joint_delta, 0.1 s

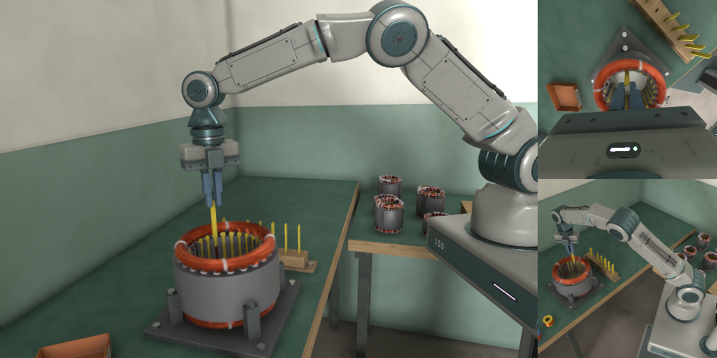R joints -6 45 -24 69 18 70 54, 681 -81 222, 1 0 -100, -95 -31 -1, 9. Torso joints 491. Base. Camera 650 639 459, -12 -96 -27, -99 13 -4

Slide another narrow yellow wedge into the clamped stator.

R502515505514505475496491 B500500500
